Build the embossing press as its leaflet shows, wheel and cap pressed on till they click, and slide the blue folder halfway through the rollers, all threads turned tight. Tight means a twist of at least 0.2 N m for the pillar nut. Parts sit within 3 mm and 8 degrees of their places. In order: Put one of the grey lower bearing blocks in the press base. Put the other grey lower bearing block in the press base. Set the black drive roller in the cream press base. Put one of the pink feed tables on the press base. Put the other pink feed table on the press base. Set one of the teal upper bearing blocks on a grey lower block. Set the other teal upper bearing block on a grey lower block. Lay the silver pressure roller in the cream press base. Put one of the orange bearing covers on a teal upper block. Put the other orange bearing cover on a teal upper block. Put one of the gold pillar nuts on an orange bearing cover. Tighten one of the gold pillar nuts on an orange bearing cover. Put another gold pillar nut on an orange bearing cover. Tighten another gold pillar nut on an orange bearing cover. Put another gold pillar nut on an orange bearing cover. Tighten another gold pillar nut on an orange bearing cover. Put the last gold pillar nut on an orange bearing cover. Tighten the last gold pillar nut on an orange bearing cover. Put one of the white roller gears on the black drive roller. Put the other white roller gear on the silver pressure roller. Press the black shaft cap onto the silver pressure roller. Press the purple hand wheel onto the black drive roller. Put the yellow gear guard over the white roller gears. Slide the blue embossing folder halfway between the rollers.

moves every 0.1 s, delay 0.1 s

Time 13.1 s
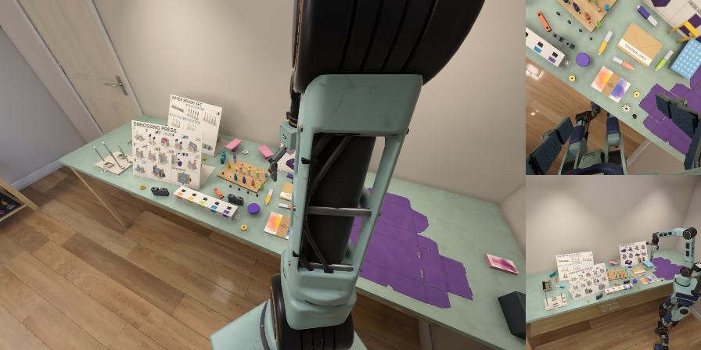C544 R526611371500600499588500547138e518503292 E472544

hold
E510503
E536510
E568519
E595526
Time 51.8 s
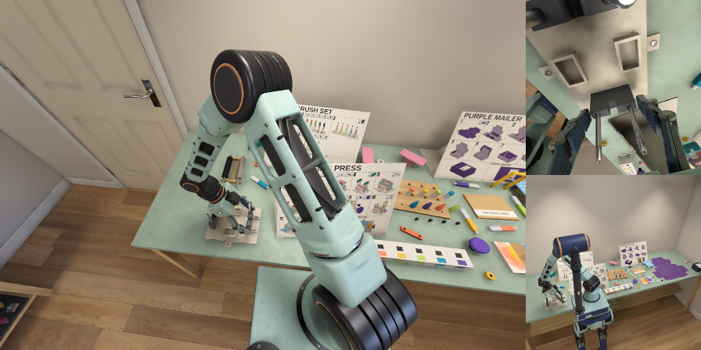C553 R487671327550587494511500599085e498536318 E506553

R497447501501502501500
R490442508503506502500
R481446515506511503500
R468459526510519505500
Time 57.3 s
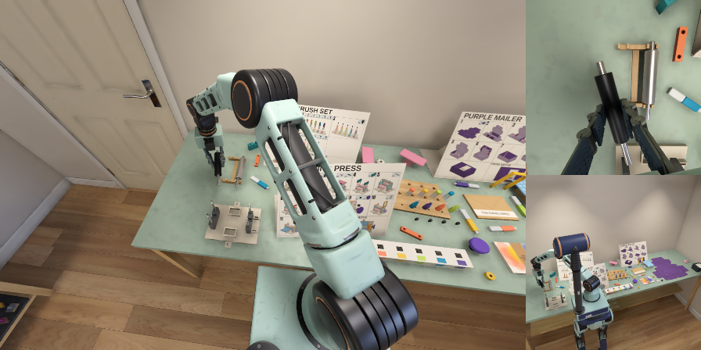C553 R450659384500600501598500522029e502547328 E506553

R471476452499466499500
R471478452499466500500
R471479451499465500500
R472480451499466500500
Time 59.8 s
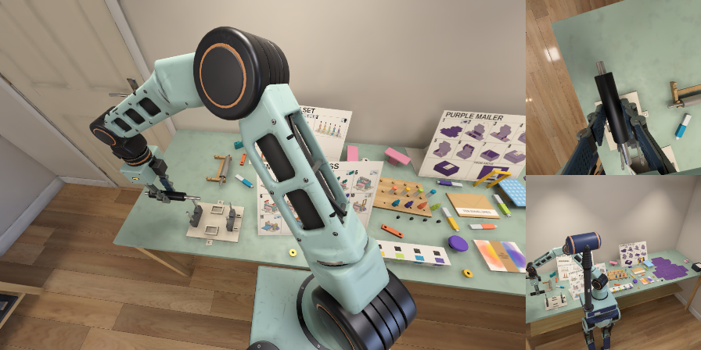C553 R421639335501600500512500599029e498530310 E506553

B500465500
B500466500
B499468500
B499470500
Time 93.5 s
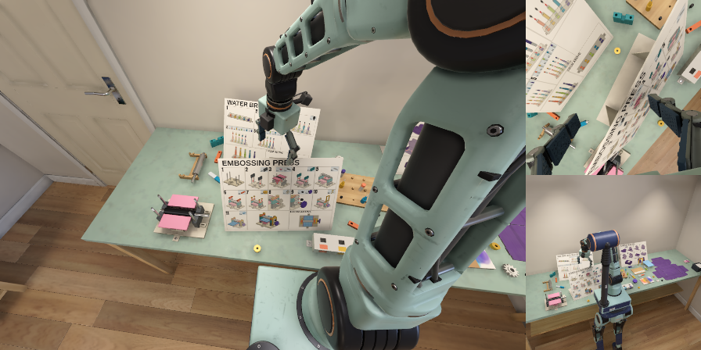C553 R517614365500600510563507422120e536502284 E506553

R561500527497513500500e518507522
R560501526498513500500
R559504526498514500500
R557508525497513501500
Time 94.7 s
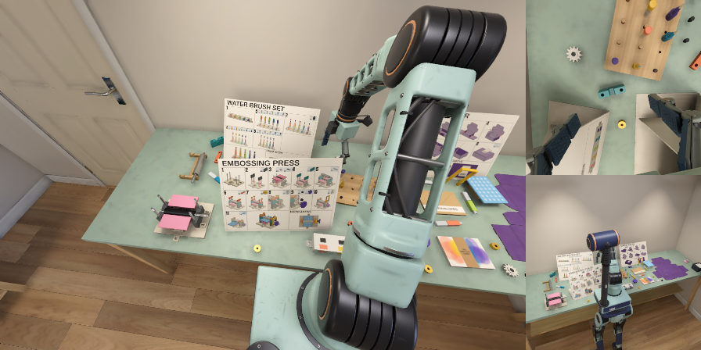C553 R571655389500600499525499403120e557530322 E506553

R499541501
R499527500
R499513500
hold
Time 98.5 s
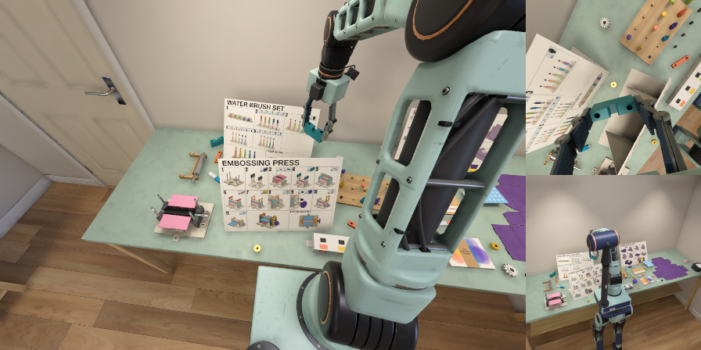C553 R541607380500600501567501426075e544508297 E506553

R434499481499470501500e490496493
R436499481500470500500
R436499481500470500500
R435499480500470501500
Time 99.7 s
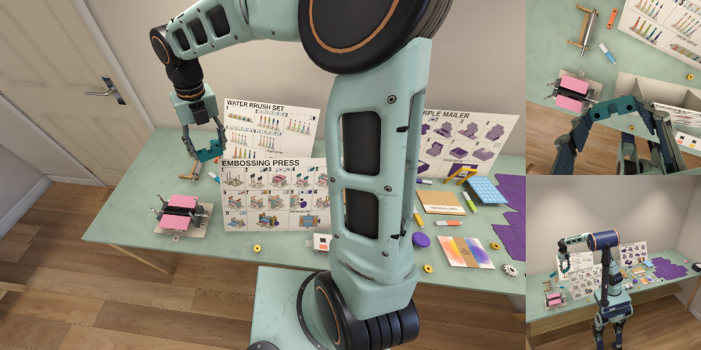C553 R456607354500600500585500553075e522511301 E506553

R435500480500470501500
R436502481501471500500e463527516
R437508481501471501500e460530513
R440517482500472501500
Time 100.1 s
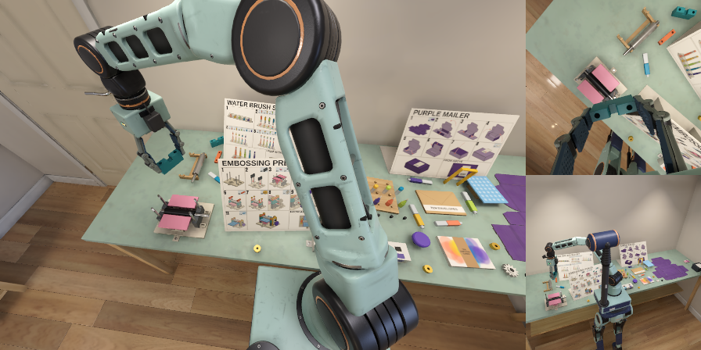C553 R427607345500600500553500585075e506522308 E506553

R446531483500475501500
R457546487501481501500
R472554492501487501500
R486554497500493501500
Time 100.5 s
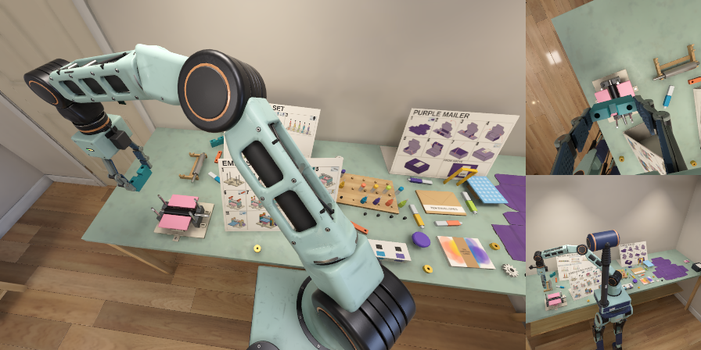C553 R405620338501600500518500598075e487538311 E506553

R495545500
R500532501
R501518500
hold
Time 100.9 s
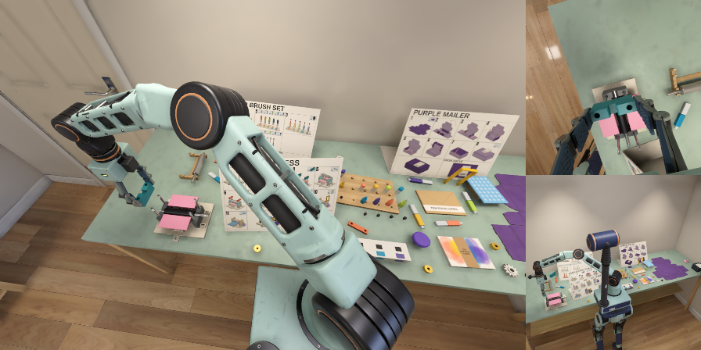C553 R400640337500600500512500599075e482547313 E506553

R501501501
hold
hold
R501500500
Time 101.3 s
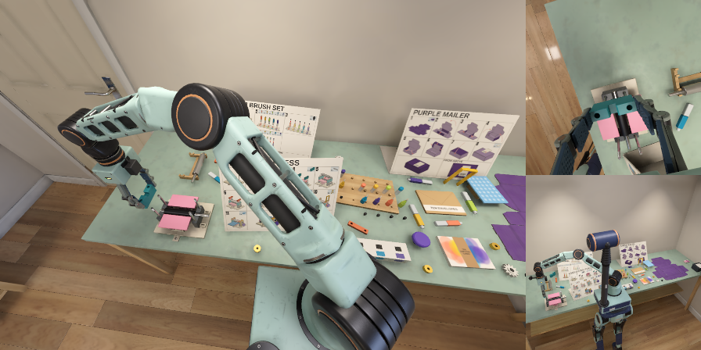C553 R401642337500600500512500599075e482547314 E506553

R503501501
R505502501
R506502501
R505502501
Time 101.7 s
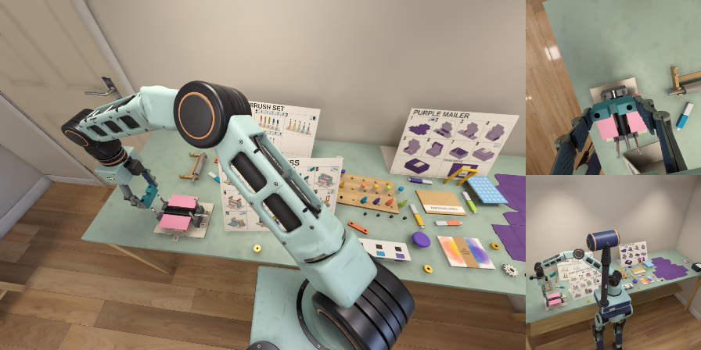C553 R402642337500600500512500599075e483547314 E506553

R503503500499501500500
R501505500
R500506500500500500500
R500505500
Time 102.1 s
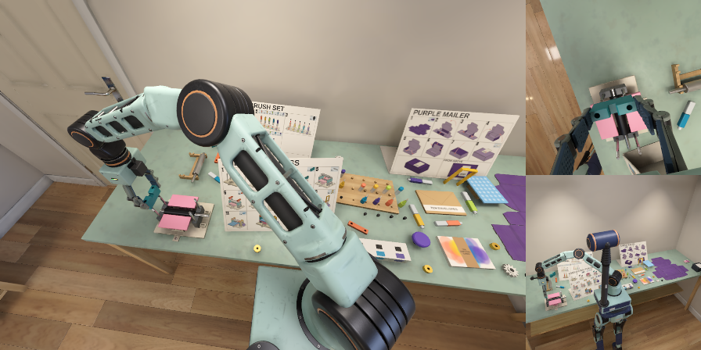C553 R403644337500600499513501599075e484546315 E506553

R500505500
R500505500
R500505500
R500505500
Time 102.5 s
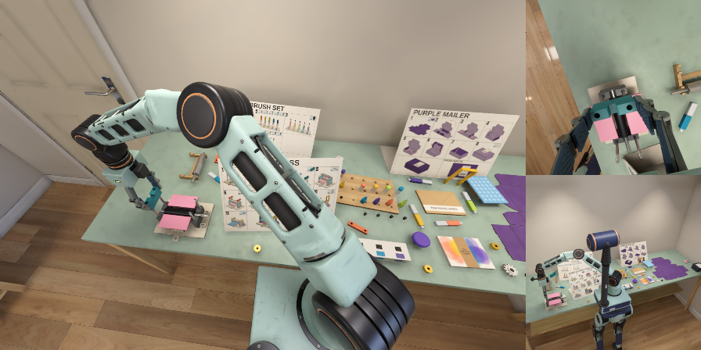C553 R403647337500600499513501599075e483548315 E506553

hold
R500501500
hold
hold
R500509500e501506504
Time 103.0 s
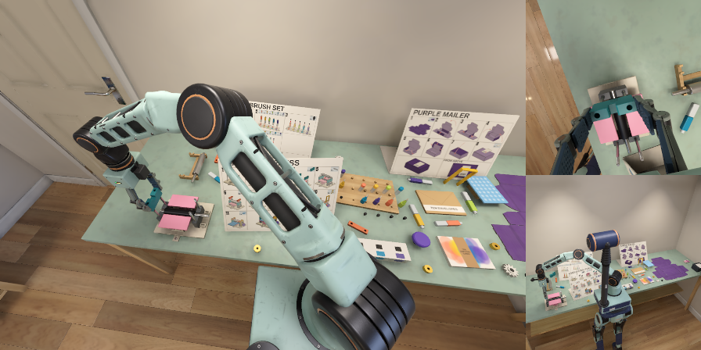C553 R403648337500600499513501599075e483548315 E506553

R501520500
R501529500
R501531501
R501528501
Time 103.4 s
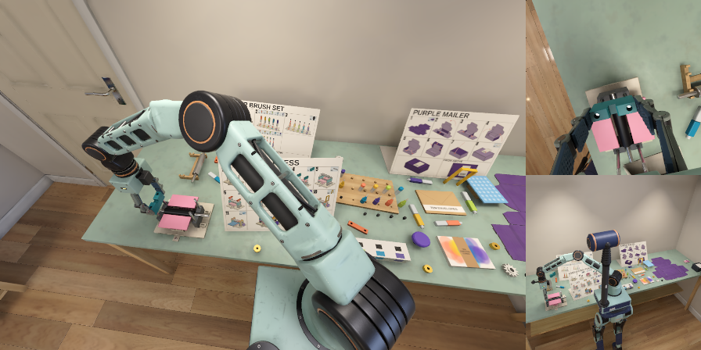C553 R403657337500600499512501599075e482552317 E506553

R501518500
R501509500
hold
hold
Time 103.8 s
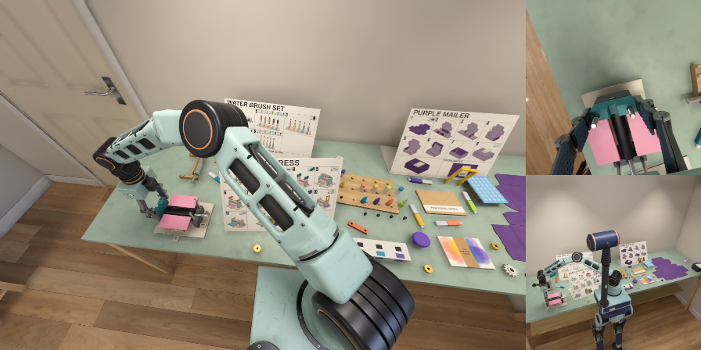C553 R403664337499600499512501599075e481556318 E506553

R501500501500500500510
hold
R501499500
R500499499
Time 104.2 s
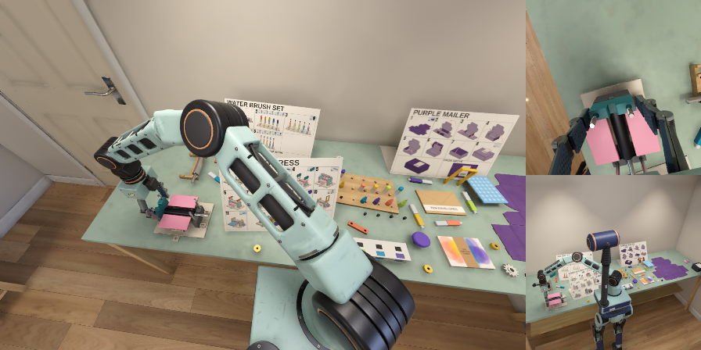C553 R403664337499600499512501599085e481556318 E506553

hold
hold
R500489500
R500475500
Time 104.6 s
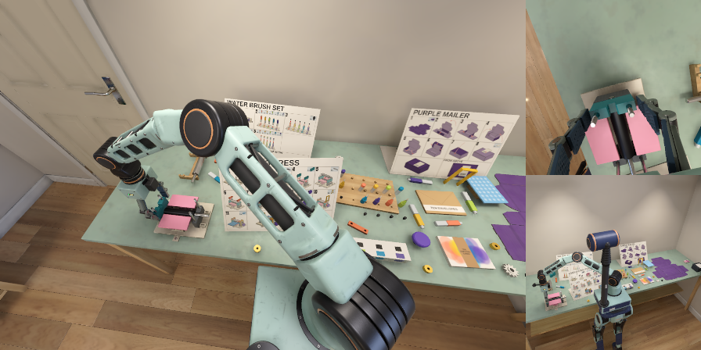C553 R403663337500600499512501599085e481556318 E506553

R500458500
R502448501
R506439503500499499500
R512436505500498498500
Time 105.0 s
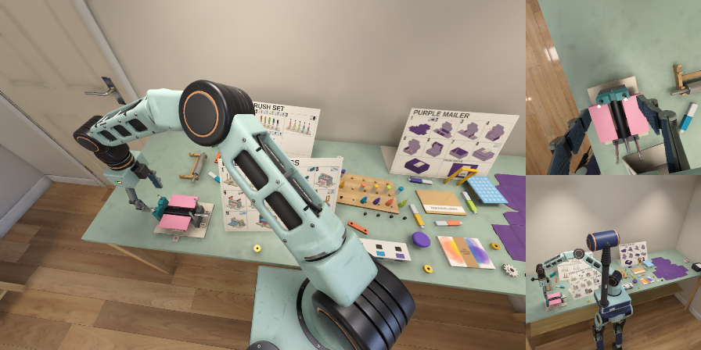C553 R404643338499600500512500599085e484547316 E506553

R521440510501497497500e519474495
R530445514501496496500e523475497
R542457520502495495500e527476499
R551470524502493494500
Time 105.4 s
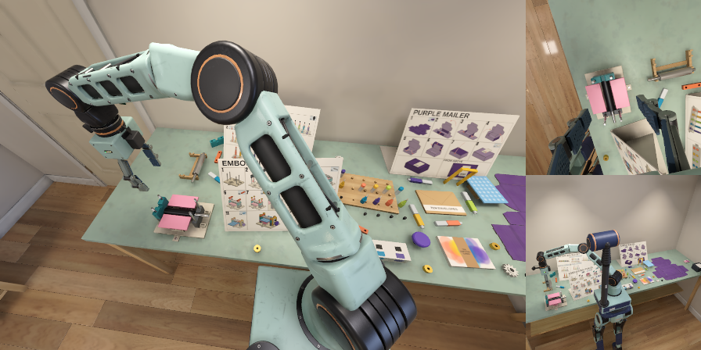C553 R417616344504600503506497600085e496532313 E506553

R557484527502492493500
R560494529502492492500
R562499529502491492500
R562500529502491492500
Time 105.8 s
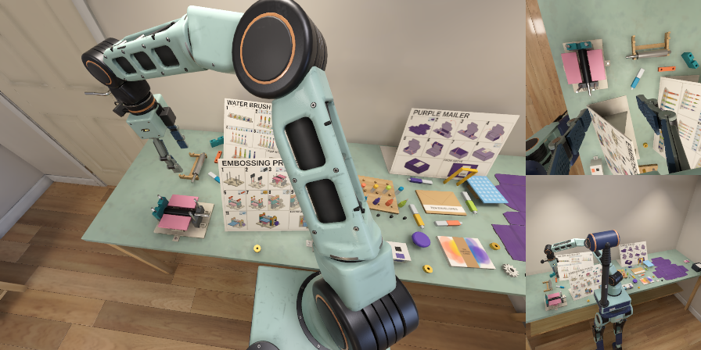C553 R443612356513599507492494599085e511523313 E506553

R562499529502492492500
R561499529502492492500
R561500529502492492500
R561500529502492492500e524494499
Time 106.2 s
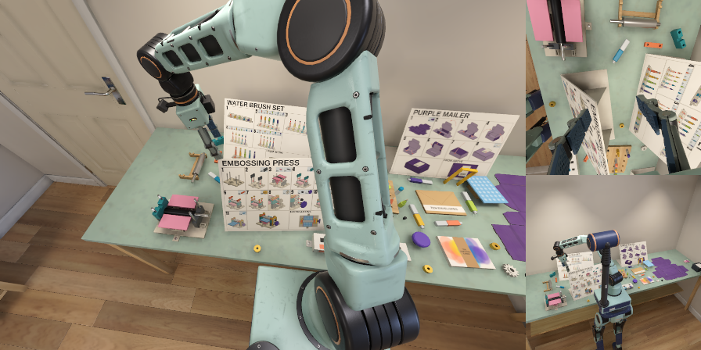C553 R466611367521597512480492598085e520519311 E506553

R561499529501492491500e523495500
R561499529501492491500e521496499
R560500528501492492500e520497498
R560500528501492492500e519498499
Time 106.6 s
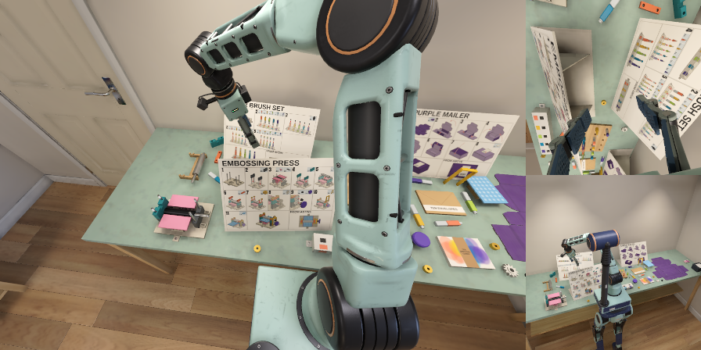C553 R493611380531593517467494594085e530517311 E506553

R560505528501493491500e517500502
R558512527501493492500e516504505
R552526524501493493500
R545539520501495493500
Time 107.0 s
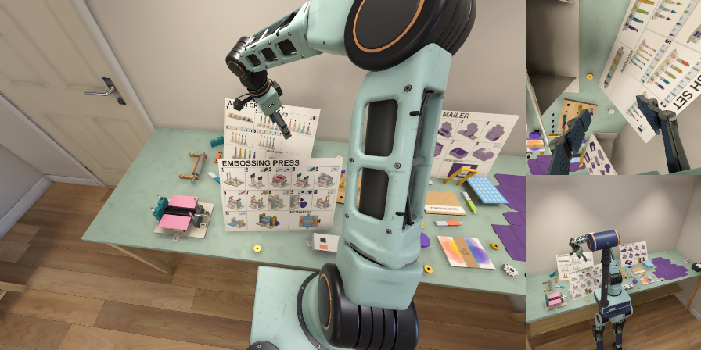C553 R519615393540589522456497590085e538517312 E506553

R530549514500496495500
R515552508
R506543503501499499500
R501529501
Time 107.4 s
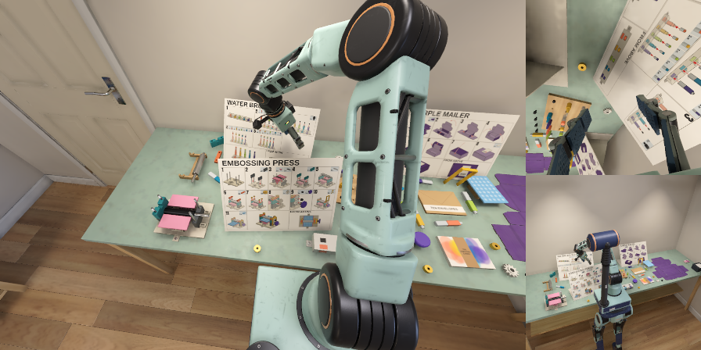C553 R531636398544587523452501588085e541525320 E506553

R499515499
hold
R499500500
hold
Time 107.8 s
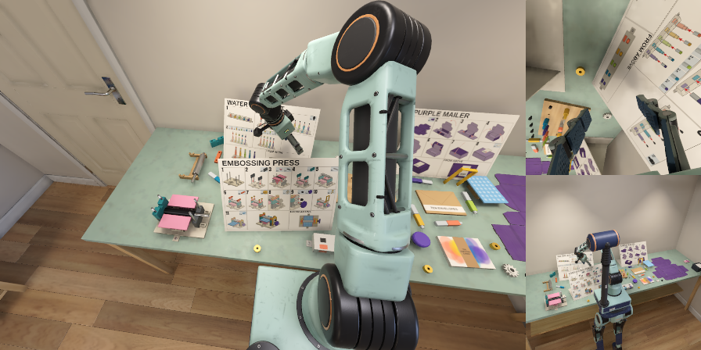C553 R531641398544586524451500587085e540528323 E506553

hold
hold
B500501500
B500503500
B500506500
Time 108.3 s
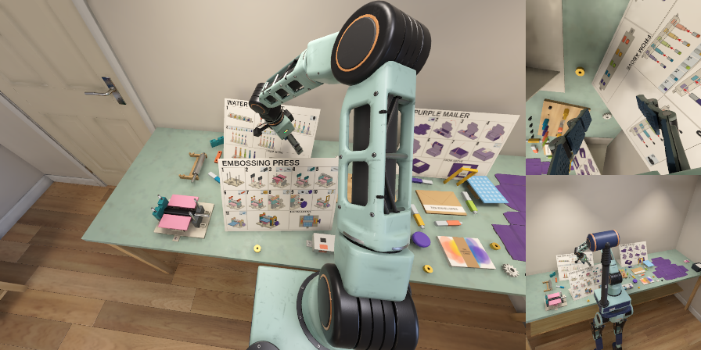C553 R531641398544587524451500587085e540528323 E506553

R500500500 B500510500
B500513500
B500516500
B500519500
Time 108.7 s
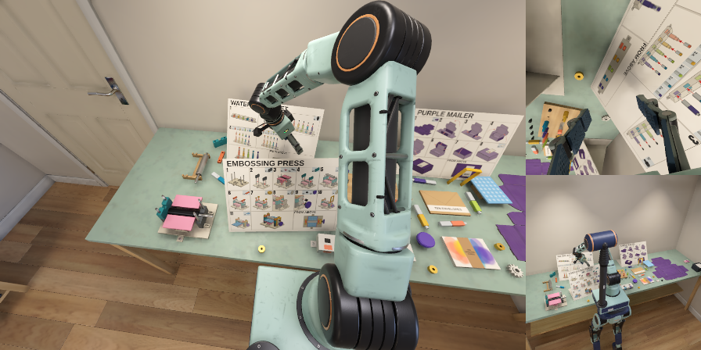C553 R531641398544587524451500587085e541528323 E506553

B501522500
B501524500
B500527500
B500529500
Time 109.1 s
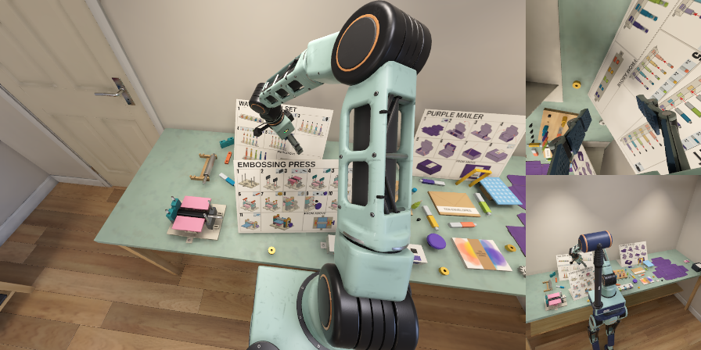C553 R531641398544587524451500587085e542528323 E506553

B500531500
B501533499
B501535499
B500536500
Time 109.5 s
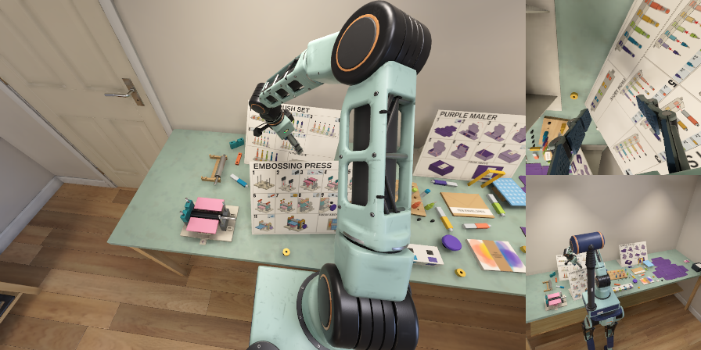C553 R531641398544587525451500587085e542528323 E506553

B500537500
B500538500
B501539500
B501538500
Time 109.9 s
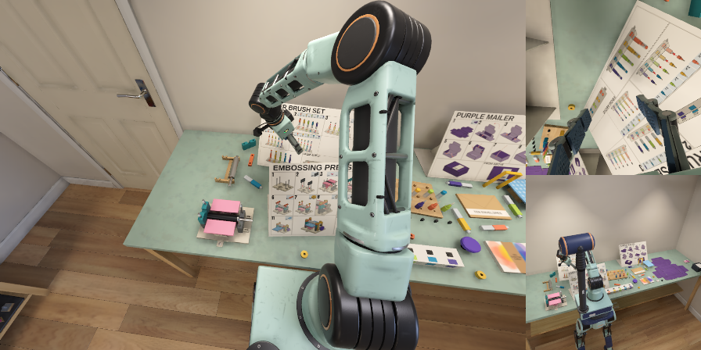C553 R531641398544587524451500587085e542528323 E506553

B500538500
B500539500
B501538500
B501537499
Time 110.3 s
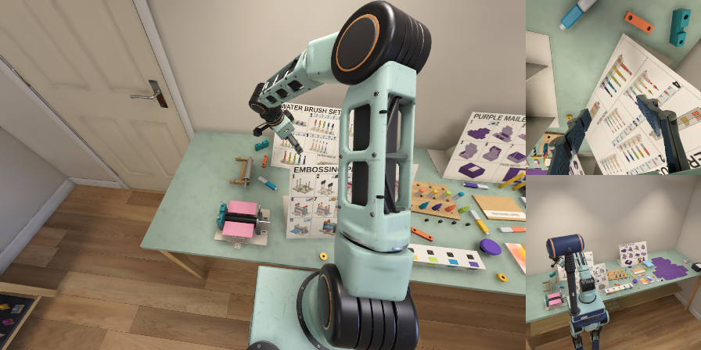C553 R531641398544586525451500587085e542528323 E506553

B500536499
B500534500
B500533500
B501532500
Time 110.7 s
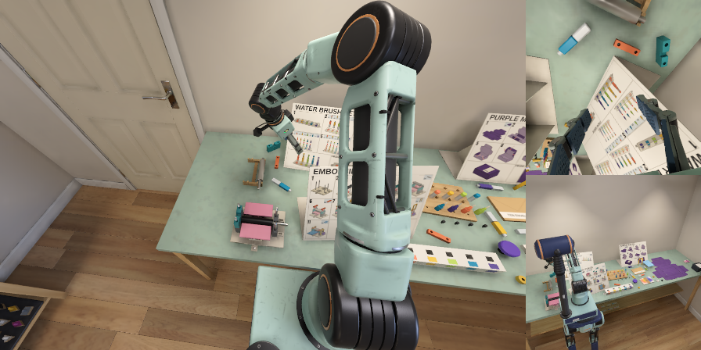C553 R531641398544587524451500587085e542528323 E506553

B501529500
B500527500
B500524500
B500522500
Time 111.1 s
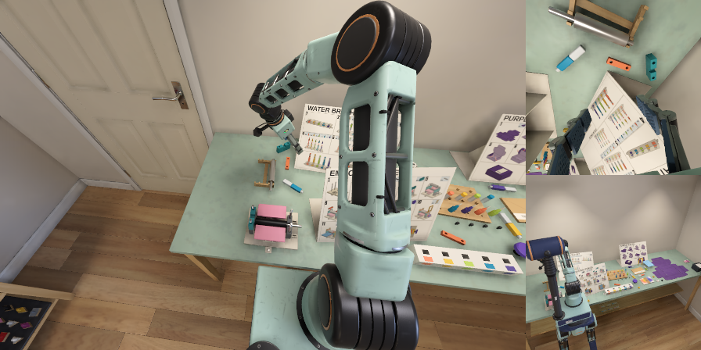C553 R531641398544587524451500587085e541528323 E506553

B500519500
B500516500
B500513500
B500510500
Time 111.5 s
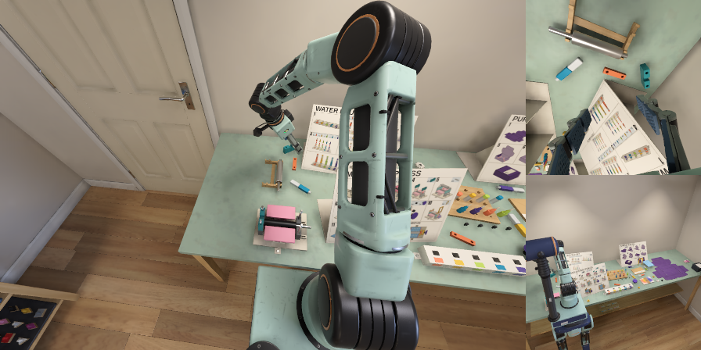C553 R531641398544586524451500587085e541528323 E506553

B500506500
B500503500
hold
hold
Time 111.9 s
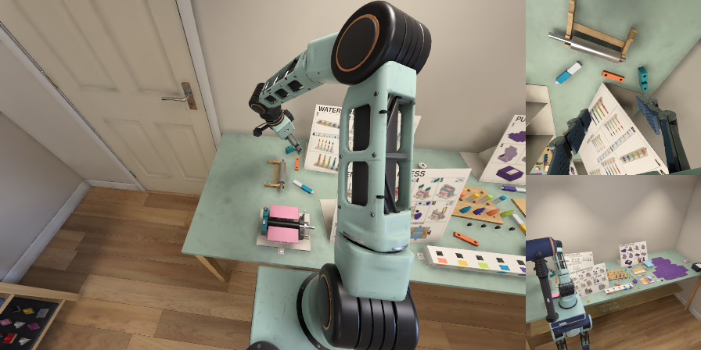C553 R531641398544587524451500587085e540528323 E506553

R500501502
R501507510
R501515520
R502527535
R502535546
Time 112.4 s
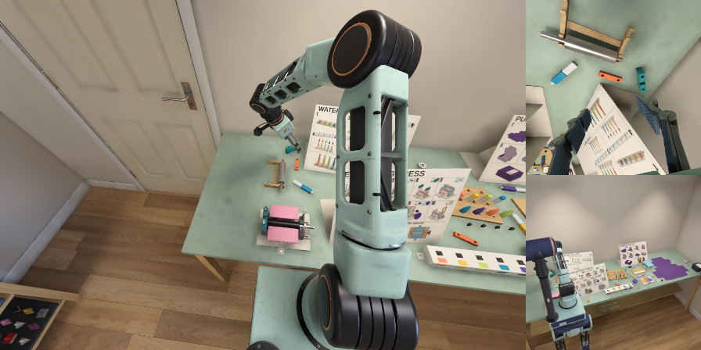C553 R531645403544587524452500588085e540532327 E506553

R503539550
R504537547501499500500
R505531534
R506522519
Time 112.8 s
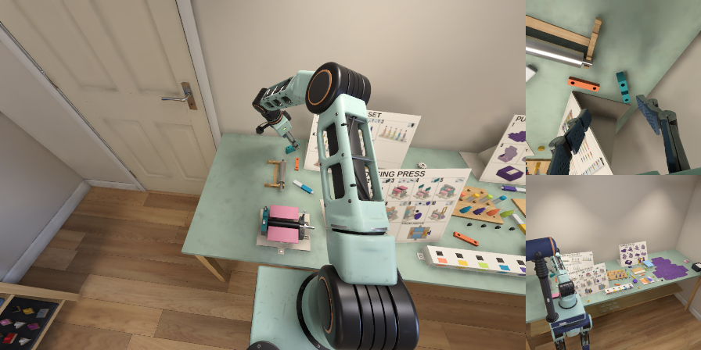C553 R533661423544587523452501588085e536555339 E506553

R504511508
R501503503
hold
hold
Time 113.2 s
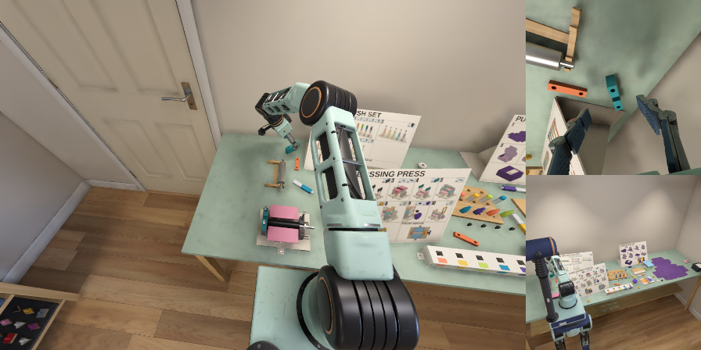C553 R534667428544587524451500587085e536562342 E506553

R500500500500500500460
R500500500500500500460
R499500500500500500460
R499500500500500500460
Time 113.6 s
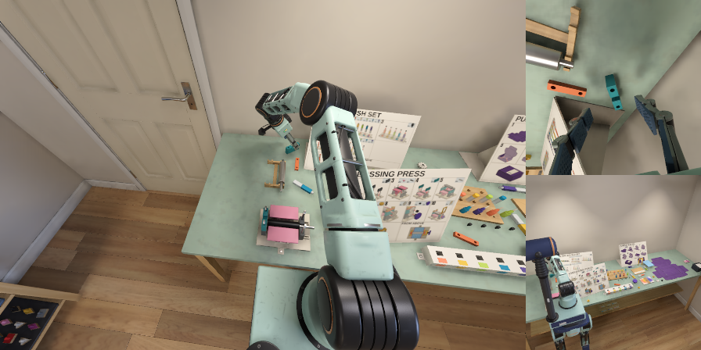C553 R534667428544587524451500587068e536562342 E506553

hold
hold
hold
hold
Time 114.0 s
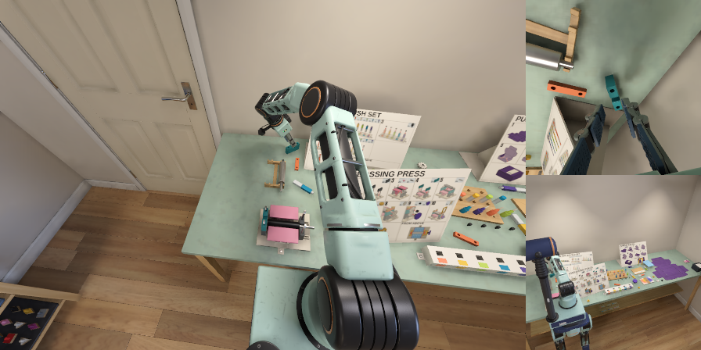C553 R534667428544587524451500587034e536562342 E506553

R500501500
R501506503500499500500
R502513506
R505519507501499500500
R507521506
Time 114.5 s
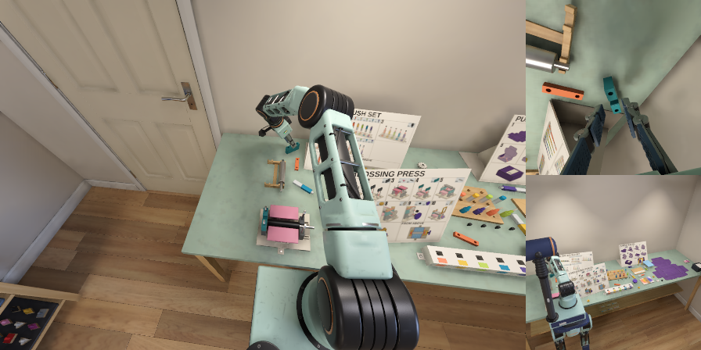C553 R535671430543587525451500587034e535565343 E506553

R508516505
R506512504
R503506502
hold
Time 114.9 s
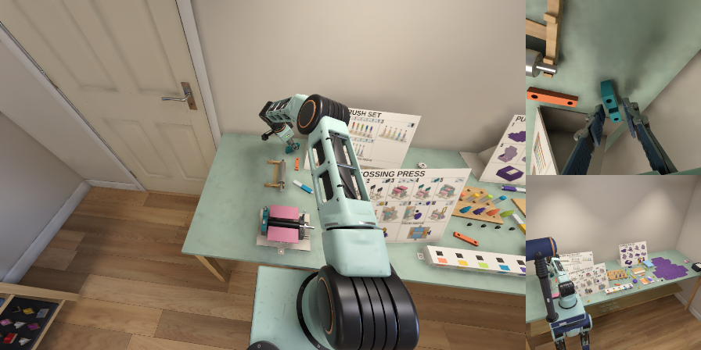C553 R538677432543587525450500587034e536571344 E506553

hold
hold
R500500500500500500475
hold
hold
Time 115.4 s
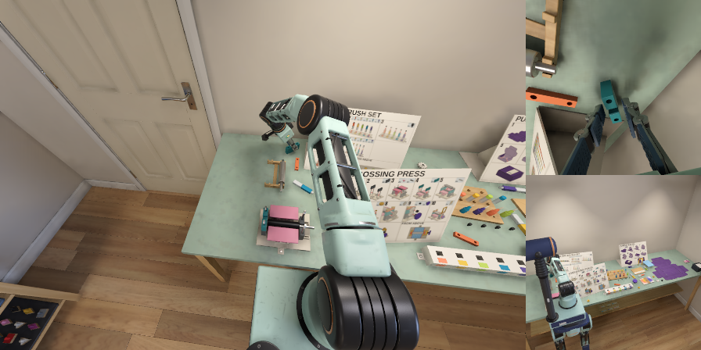C553 R538677432543586526450499587033e536571344 E506553

hold
hold
hold
R500498500
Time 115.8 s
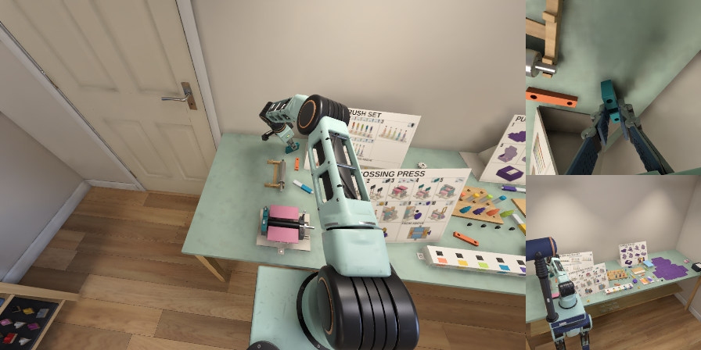C553 R538677432543586526450499587018e536571344 E506553

R500489500e505494499
R500477498500501500500
R501463486500508504500
R501457473501515507500
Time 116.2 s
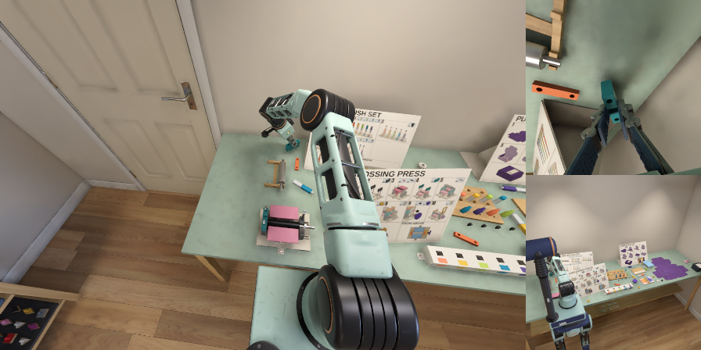C553 R538670430543587525452499588018e537567343 E506553

R502462460501522510500
R502471450500528512500
R502480446499530512500
R503486446498531510500e519470481
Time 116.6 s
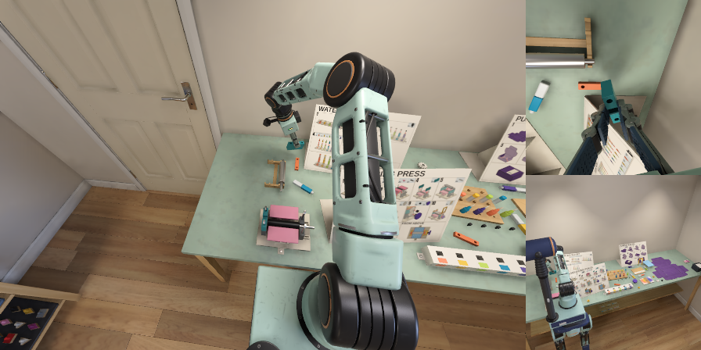C553 R538654409534593512491491599018e546543333 E506553

R502489447497532509500
R502489446497532508500
R501490445496532507500
R501490445495532506500
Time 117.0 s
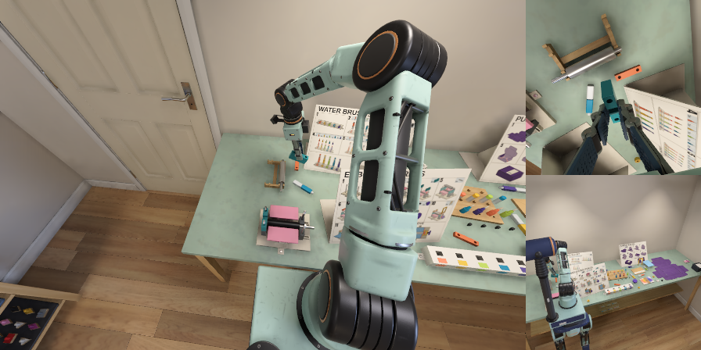C553 R539650386524597495538495592018e552531324 E506553

R502490447494532504500
R502490446494533503500
R502490446493532501500
R502490446492532500500e507485481
